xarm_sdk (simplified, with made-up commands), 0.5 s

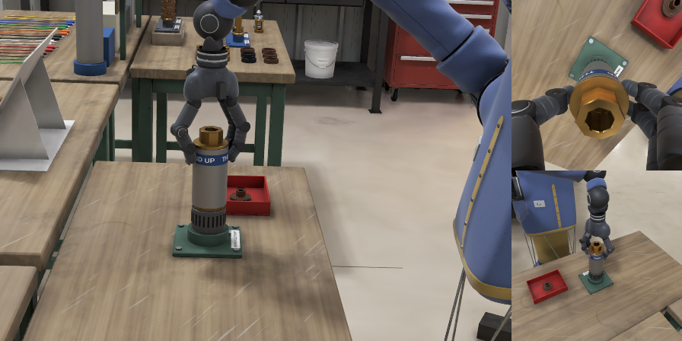R 712 122 202, 0 0 -100, -81 -59 0, 60, tips 0 -40 176, 15 42 178, -15 43 178. Camera 491 1727 750, 7 -94 -34, -99 -9 5
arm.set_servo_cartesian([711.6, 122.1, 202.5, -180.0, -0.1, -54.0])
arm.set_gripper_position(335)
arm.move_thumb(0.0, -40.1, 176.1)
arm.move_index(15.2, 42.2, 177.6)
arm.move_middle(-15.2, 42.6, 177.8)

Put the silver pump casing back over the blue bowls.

arm.set_servo_cartesian([712.1, 119.8, 201.2, -180.2, 0.0, -111.5])
arm.set_gripper_position(252)
arm.move_thumb(0.0, -5.6, 164.2)
arm.move_index(15.2, 15.5, 171.5)
arm.move_middle(-15.2, 14.9, 171.6)
